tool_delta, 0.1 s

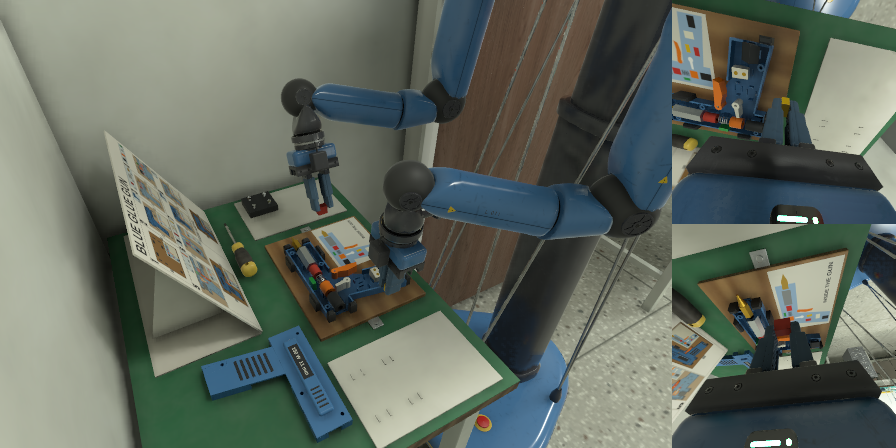R -36 543 756, 18 92 -36, 89 1 46, 21. L 92 568 542, -5 100 8, 46 9 -88, 10. Base. Camera 1432, -1 62 78, 100 1 0

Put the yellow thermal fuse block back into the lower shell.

R500500500500500500490 L493451506508500500497 B500500500
